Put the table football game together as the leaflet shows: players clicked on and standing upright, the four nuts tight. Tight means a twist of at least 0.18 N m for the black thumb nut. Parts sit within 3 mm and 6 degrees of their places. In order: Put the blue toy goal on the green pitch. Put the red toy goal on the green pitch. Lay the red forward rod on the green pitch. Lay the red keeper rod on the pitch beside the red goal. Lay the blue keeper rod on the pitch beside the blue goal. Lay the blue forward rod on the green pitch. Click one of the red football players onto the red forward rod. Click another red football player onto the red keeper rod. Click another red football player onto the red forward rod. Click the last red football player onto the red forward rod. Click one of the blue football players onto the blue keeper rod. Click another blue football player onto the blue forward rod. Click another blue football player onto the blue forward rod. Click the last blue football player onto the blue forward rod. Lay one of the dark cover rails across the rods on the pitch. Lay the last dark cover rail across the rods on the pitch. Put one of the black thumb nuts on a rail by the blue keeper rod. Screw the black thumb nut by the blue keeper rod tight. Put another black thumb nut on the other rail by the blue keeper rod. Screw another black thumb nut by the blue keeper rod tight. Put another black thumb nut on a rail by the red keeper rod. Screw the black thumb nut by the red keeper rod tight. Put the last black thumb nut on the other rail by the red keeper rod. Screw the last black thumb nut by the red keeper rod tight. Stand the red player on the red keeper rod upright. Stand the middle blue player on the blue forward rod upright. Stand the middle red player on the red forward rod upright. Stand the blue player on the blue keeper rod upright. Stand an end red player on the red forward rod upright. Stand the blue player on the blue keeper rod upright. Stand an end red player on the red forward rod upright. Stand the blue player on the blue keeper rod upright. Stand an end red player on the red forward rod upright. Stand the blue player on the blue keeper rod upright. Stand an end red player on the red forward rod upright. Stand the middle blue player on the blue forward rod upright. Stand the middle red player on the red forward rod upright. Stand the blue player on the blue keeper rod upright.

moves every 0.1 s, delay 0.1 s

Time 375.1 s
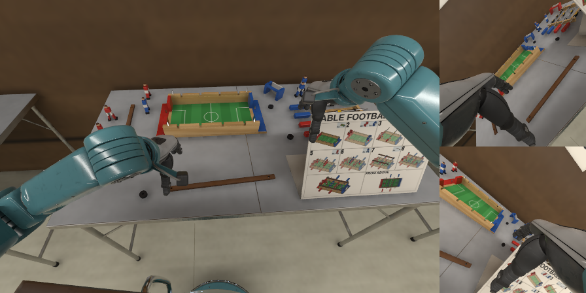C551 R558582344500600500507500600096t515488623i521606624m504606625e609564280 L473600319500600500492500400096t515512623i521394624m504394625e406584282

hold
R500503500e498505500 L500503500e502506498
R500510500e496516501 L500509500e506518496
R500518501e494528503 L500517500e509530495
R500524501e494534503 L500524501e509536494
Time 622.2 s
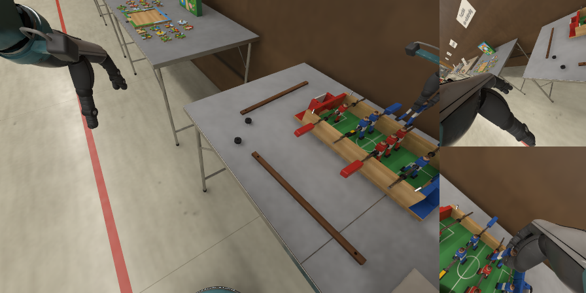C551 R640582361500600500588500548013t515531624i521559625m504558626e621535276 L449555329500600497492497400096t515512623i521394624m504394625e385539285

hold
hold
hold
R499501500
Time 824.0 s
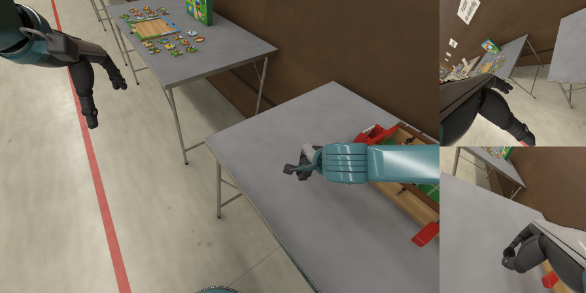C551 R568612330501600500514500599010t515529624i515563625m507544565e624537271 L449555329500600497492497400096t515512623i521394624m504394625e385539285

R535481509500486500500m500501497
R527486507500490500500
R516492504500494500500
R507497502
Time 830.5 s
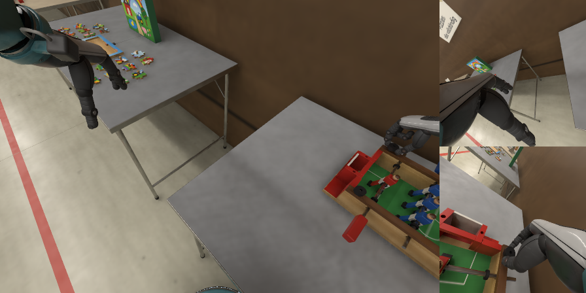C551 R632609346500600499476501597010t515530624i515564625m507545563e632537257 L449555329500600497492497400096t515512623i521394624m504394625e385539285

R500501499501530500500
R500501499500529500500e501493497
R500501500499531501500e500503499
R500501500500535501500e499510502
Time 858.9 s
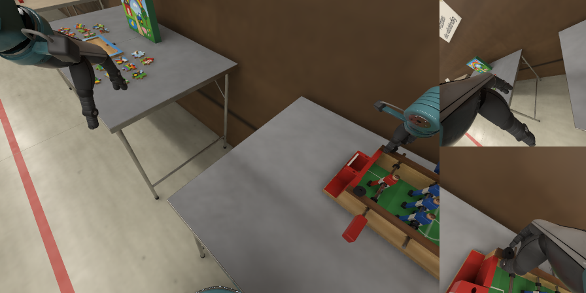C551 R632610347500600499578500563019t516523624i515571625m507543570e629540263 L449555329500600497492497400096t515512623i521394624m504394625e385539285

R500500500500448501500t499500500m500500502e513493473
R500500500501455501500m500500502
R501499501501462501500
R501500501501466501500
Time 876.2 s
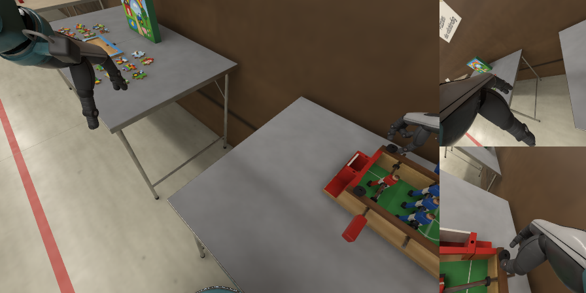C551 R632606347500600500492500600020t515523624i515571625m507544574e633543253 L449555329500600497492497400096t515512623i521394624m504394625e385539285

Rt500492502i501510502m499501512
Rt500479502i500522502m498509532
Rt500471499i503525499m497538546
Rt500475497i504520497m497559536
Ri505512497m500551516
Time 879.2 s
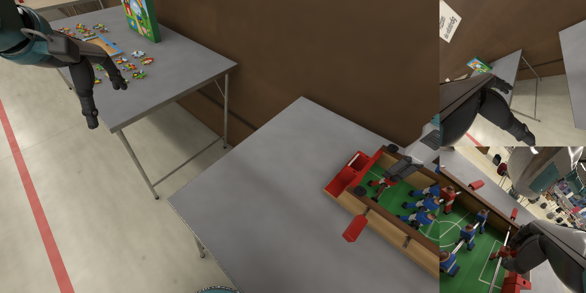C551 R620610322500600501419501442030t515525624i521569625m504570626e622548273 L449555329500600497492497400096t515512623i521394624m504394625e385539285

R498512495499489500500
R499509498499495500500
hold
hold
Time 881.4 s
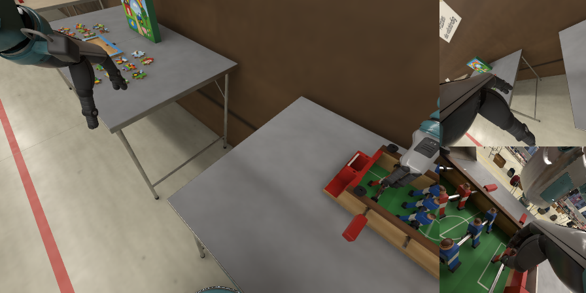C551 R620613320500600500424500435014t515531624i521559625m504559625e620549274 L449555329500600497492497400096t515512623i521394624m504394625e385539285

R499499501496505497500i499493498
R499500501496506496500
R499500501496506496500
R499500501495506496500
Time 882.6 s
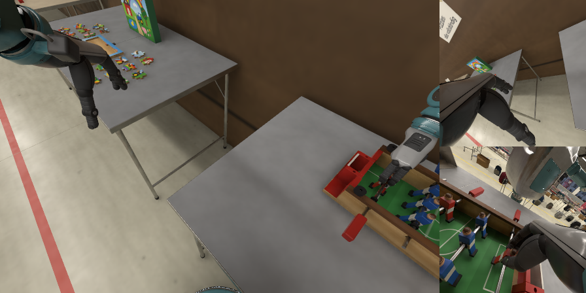C551 R619613321509599486415500447014t514530624i521558625m504560626e615550279 L449555329500600497492497400096t515512623i521394624m504394625e385539285

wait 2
Rt503506499i500497500m500496499
Rt500500501i499500500m500499500
Rt500499500i500501500m500501500
Rt500499500i500502500m500502500
Rt500498500i500502500m500502500
Rt500498500i500503500m500503500
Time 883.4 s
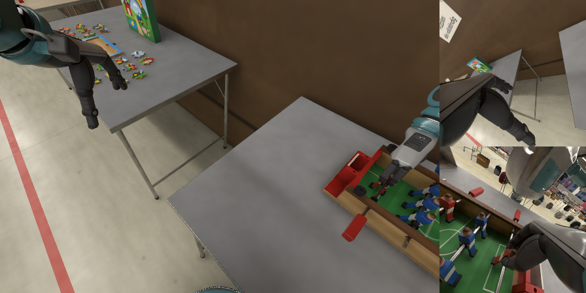C551 R619613321509599486415500448019t513528625i521560625m504562626e616550279 L449555329500600497492497400096t515512623i521394624m504394625e385539285

Rt501493499i500509500m500509499
Rt501496499m500508499
Rt501498500i500506500
Rt501500500i500503500m500501500
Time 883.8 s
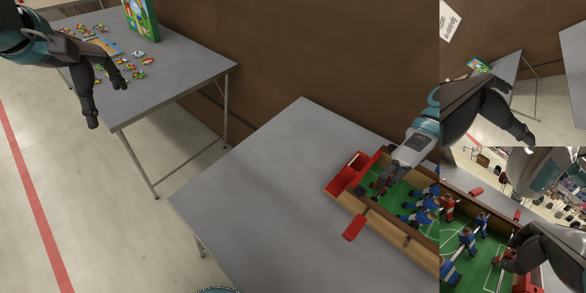C551 R619613321509599486415500448032t514523624i521569625m504571625e616550279 L449555329500600497492497400096t515512623i521394624m504394625e385539285

hold
hold
R500494500
R500483500
R505476495501499500500
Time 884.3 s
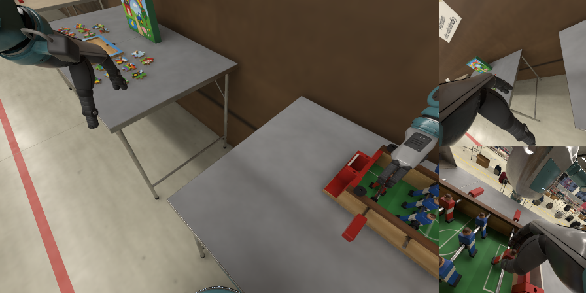C551 R619611321509599486415500448032t515523624i521570625m504570625e617548278 L449555329500600497492497400096t515512623i521394624m504394625e385539285

R514476486503496502500
R523485476505494504500
R529501469507492505500e525493467
R530513469507492505500
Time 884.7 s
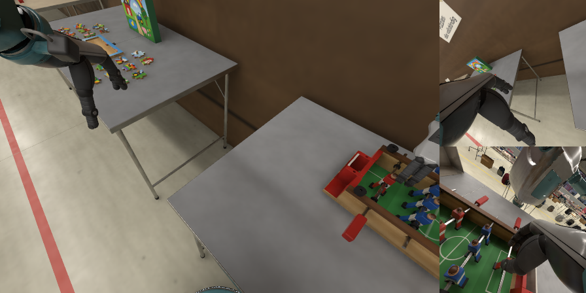C551 R628604312505600493419500441032t515523624i521570625m504570625e626544267 L449555329500600497492497400096t515512623i521394624m504394625e385539285

R526517474505493505500
R519518481503495503500
R512517489502497502500
R506513494501498501500
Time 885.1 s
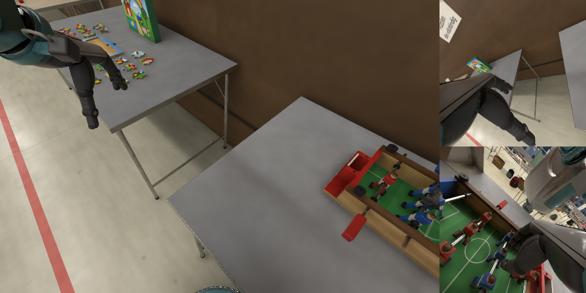C551 R635611304501600499424500435032t515523624i521570625m504570625e630546260 L449555329500600497492497400096t515512623i521394624m504394625e385539285

hold
R500502500
hold
R500500500
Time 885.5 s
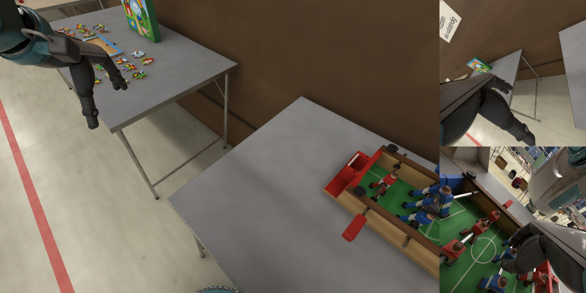C551 R636613303500600500425500434032t515523624i521570625m504570625e630547260 L449555329500600497492497400096t515512623i521394624m504394625e385539285

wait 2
Rt500505500i500496500m500495500
hold
Ri500496500m500495500
Rt500504500i500495500m500495500
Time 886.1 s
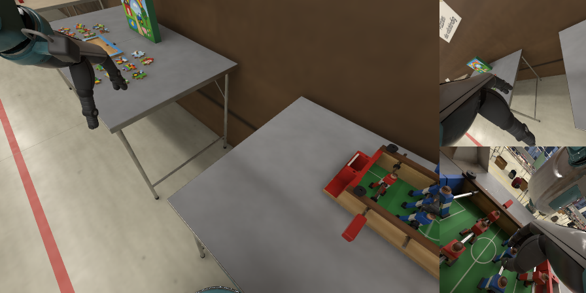C551 R636613304500600500425500434022t515528624i521566625m504565625e630547260 L449555329500600497492497400096t515512623i521394624m504394625e385539285

Rm500495500
Rt500503500i500495500m500495500
Rt500503500i500495500m500500499
Rt500499500i500495500
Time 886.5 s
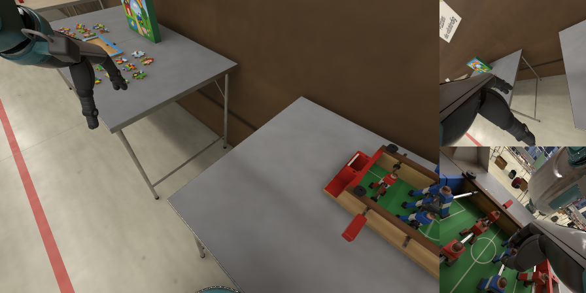C551 R636613303500600500425500434016t515531624i521561626m504561626e630547260 L449555329500600497492497400096t515512623i521394624m504394625e385539285

Rt500503499i500498499m500497499
Rt501508498i500496498m500495499
Rt501512497i500494497m500495499
hold
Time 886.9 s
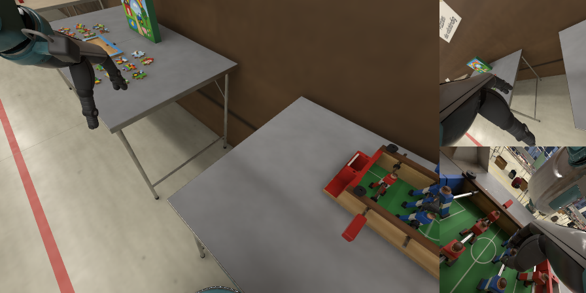C551 R636613304500600500425500434014t515531624i521560625m504560625e630547260 L449555329500600497492497400096t515512623i521394624m504394625e385539285

R499500500499500499500i499494498m500496499
R498500500497500497500
R497500501495500495500t501511497
R496500501494500495500
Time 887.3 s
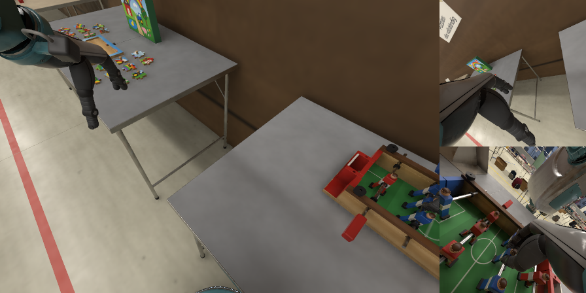C551 R636613304505600495425500434014t515531624i520560625m504560625e629547262 L449555329500600497492497400096t515512623i521394624m504394625e385539285

R496500501494500495500
R496500500494500495500
R497500500495502496500
R499500500498505498500
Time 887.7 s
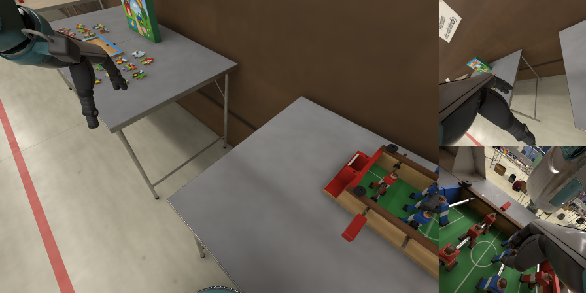C551 R635613303511599487423500436014t515531624i520560625m504560625e627547264 L449555329500600497492497400096t515512623i521394624m504394625e385539285

R500500500500508500500
R501500499500508500500
R501500499500508500500m500495498
R500500499500508500500
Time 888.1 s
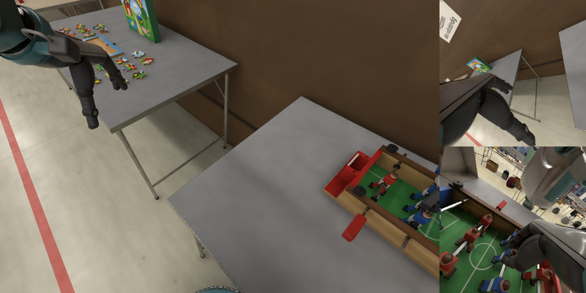C551 R635613303510599486417500444014t513532624i520560625m504561626e628547264 L449555329500600497492497400096t515512623i521394624m504394625e385539285

R500500499500506500500
hold
hold
Rt505511497i500496499m500493497
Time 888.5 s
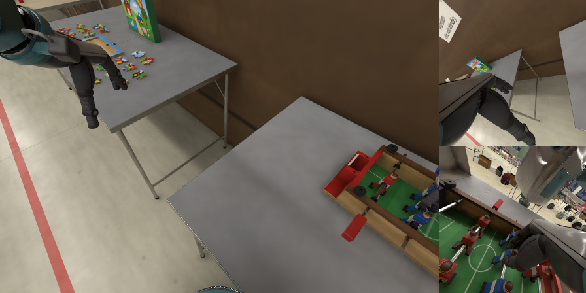C551 R635613303509599486415500448014t513532624i520559625m504561626e628547263 L449555329500600497492497400096t515512623i521394624m504394625e385539285

hold
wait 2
Rt503506499i500498500m500497499
Rt500501500i500501500m500500501
Rt500499500m500501500
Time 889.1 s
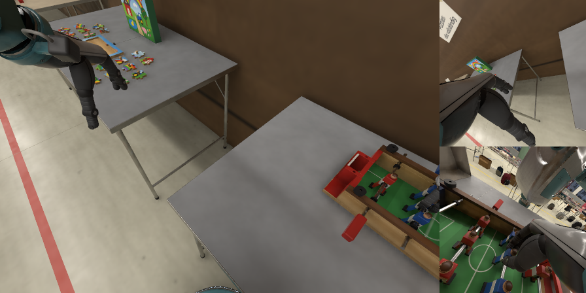C551 R635613303509599486415500448016t512530624i521560625m504562626e628547263 L449555329500600497492497400096t515512623i521394624m504394625e385539285

Rt500499500i500502500m500502500
Rt501498500i500502500m500502499
Rt501497500i500503500m500503500
Rt501493500i500508500m500507500
Rt501495500
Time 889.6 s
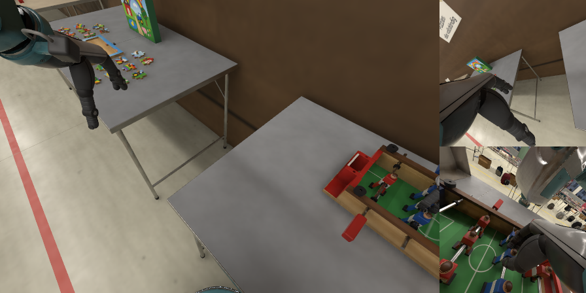C551 R635613303509599486415500448028t513525624i521566625m504568626e628547263 L449555329500600497492497400096t515512623i521394624m504394625e385539285

Rt502497500
Ri500502500
hold
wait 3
R500492500
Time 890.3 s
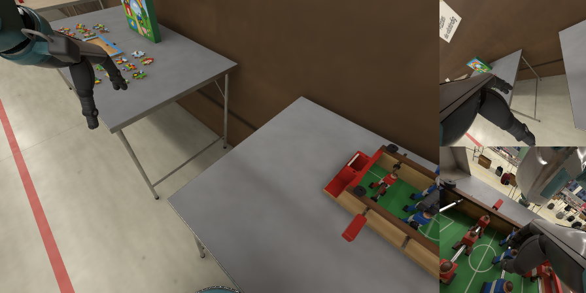C551 R635613303509599486415500448032t515523624i521570625m504570626e628547263 L449555329500600497492497400096t515512623i521394624m504394625e385539285

R500479500
R508477493502498501500
R521489479505494504500
R530504470507491506500
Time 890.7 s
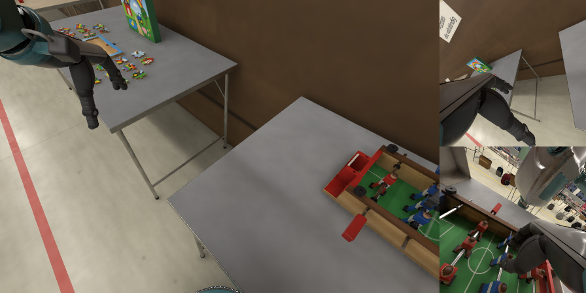C551 R637606301508599488416501446032t515523624i521570625m504570626e631544257 L449555329500600497492497400096t515512623i521394624m504394625e385539285

R531515468507491506500
R526518474506492505500
R519515481504494503500
R512509488503496502500
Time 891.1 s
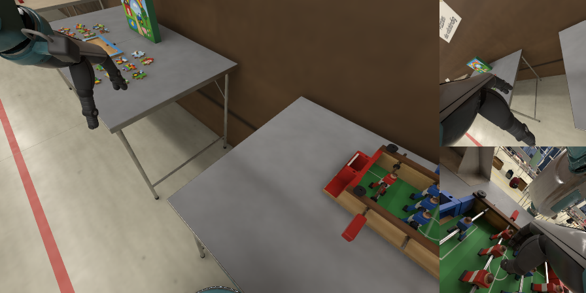C551 R648611290500600498423499436032t515523624i521570625m504570626e634545250 L449555329500600497492497400096t515512623i521394624m504394625e385539285

R506504495
hold
hold
R499500500
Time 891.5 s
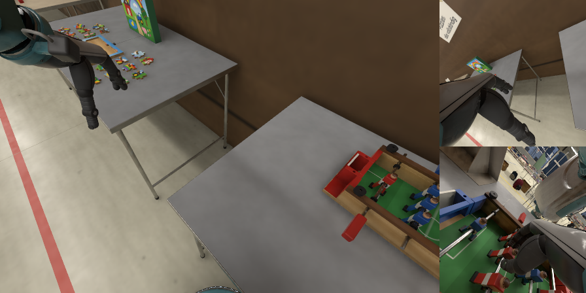C551 R651613287499600500425500434032t515523624i521570625m504570626e634545250 L449555329500600497492497400096t515512623i521394624m504394625e385539285

hold
hold
hold
Rt500505500i500496500m500494499
hold
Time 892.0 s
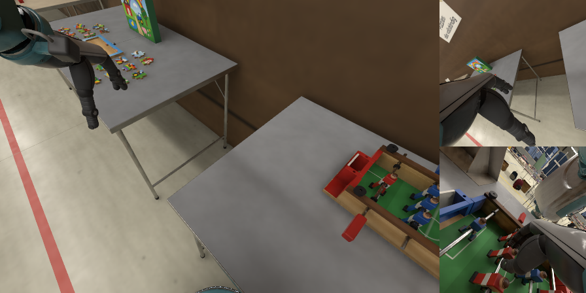C551 R651613287499600500425500434030t515524624i521569625m504569626e634545249 L449555329500600497492497400096t515512623i521394624m504394625e385539285

Rt500505500i500496500m500494500
Rt500504500i500496500m500495500
Rt500504500i500496500m500495500
Rt500504500i500496500m500499500
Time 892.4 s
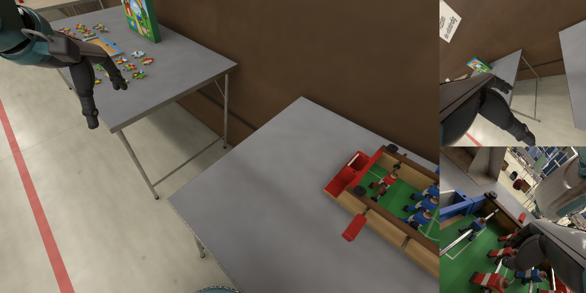C551 R651613287499600500425500434017t515531624i521563625m504562626e634545249 L449555329500600497492497400096t515512623i521394624m504394625e385539285

Rt500504500i500496500
Rt500499500i500495500
Rt500503499i500499499m500497499
Rt501508497i500496498m500496498
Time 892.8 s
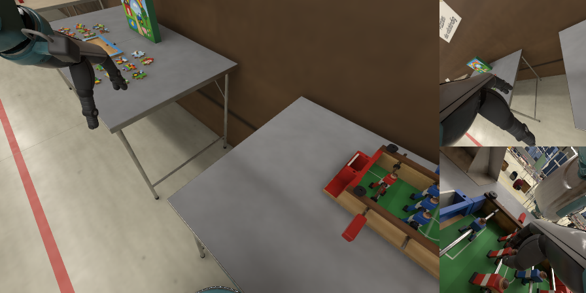C551 R651613287499600500425500434016t515531624i521561625m504562625e634545249 L449555329500600497492497400096t515512623i521394624m504394625e385539285

Rt501513496i500494497m500495498
hold
R500500499501500501500
R500500497504500503500
R500500496506500505500
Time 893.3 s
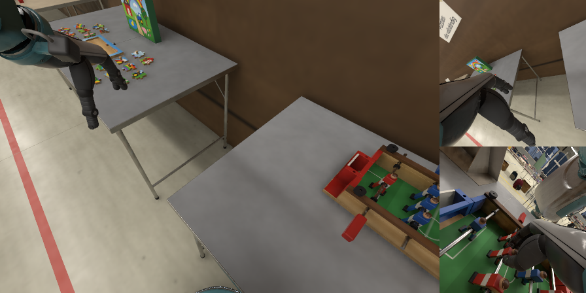C551 R651613287498600501425500434014t515532624i521561625m504561625e635545248 L449555329500600497492497400096t515512623i521394624m504394625e385539285

R500500495507500506500
R500500496506501505500
R500499497504504503500
R500499498502507502500
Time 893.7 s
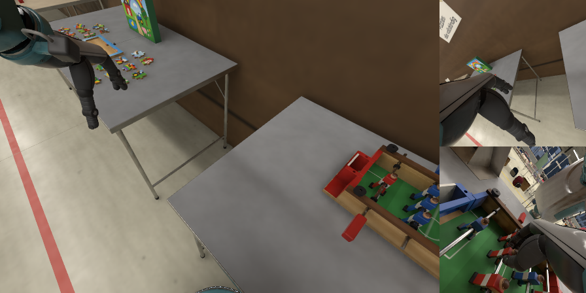C551 R650613286491599510424500435014t515532624i521561625m504561625e636544244 L449555329500600497492497400096t515512623i521394624m504394625e385539285

R500500498501508501500
R500500499500509500500
R500499499500509500500
R500499499500507500500
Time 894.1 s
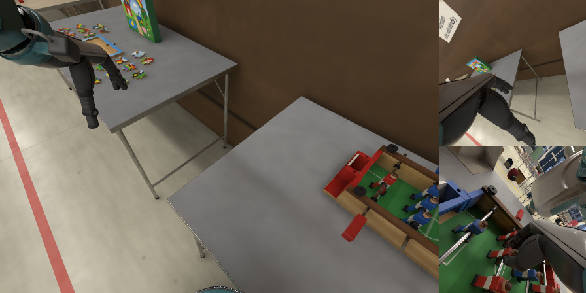C551 R650613286491599512417500445014t514532624i521560624m504562625e636543242 L449555329500600497492497400096t515512623i521394624m504394625e385539285

hold
Rt505511497i500496499m501494498
hold
hold
